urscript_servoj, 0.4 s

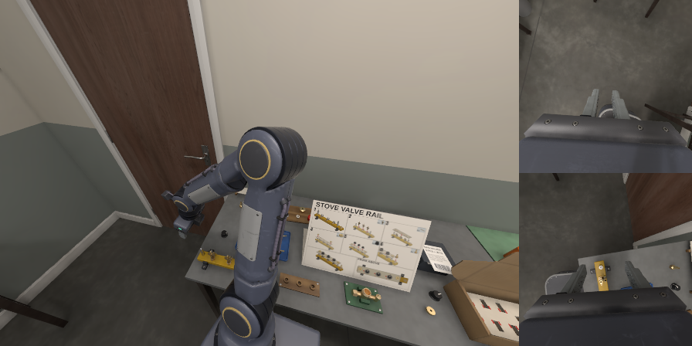R joints 9 -1 -12 126 -31 30 -3, 371 -365 232, 34 -10 -94, 0 -99 10, 72. L joints 26 23 15 128 -85 25 77, 415 296 133, 35 10 -93, 26 -97 0, 24. Torso joints 572. Base. Head -71 39. Camera -1 -81 798, 25 -74 -62, -95 -32 0
servoj([0.1595, -0.0148, -0.2171, 2.1912, -0.5439, 0.5237, -0.0463]) # right
rq_move(89) # right
servoj([0.4539, 0.4005, 0.2673, 2.2315, -1.4868, 0.4304, 1.3369]) # left
rq_move(200) # left
set_torso([0.572])
set_base([0.000, 0.000, 0.0000])
set_head([-1.2458, 0.6735])

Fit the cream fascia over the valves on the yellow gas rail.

servoj([0.3534, 0.0509, -0.3992, 2.0813, -0.2452, 0.4310, -0.6609]) # right
set_base([0.000, 0.000, 0.0001])
